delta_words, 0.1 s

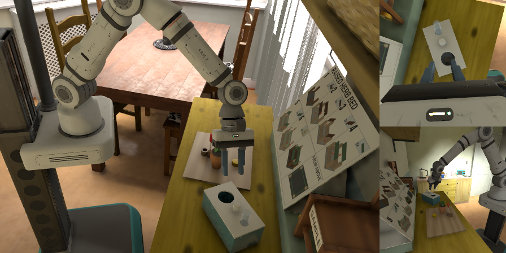R 161 598 622, 8 88 -46, -98 0 -17, 36. Camera 761, 3 58 81, 100 -6 0

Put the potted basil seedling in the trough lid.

R left 7 up 5 away 52 ccw 5 open 15
